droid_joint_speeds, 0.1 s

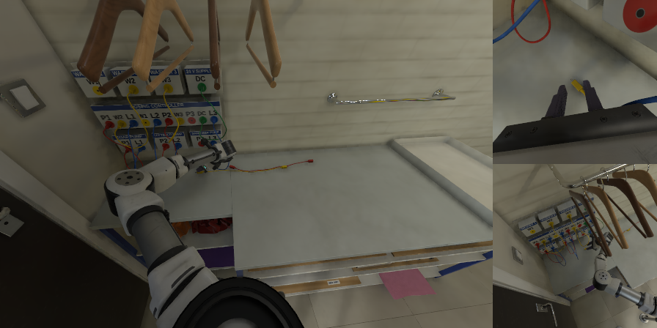R joints -45 94 106 90 -51 -88 -111, 874 150 52, 36 61 -71, 87 -50 1, 32. Torso joints 571. Base. Camera 253 -9 610, 74 -8 -67, -11 -99 0

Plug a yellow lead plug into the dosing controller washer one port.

[0.11, -0.17, 0.06, -0.28, 0.08, -0.02, -0.11, 0.71, 0.000, 0.000, 0.000, 0.00]
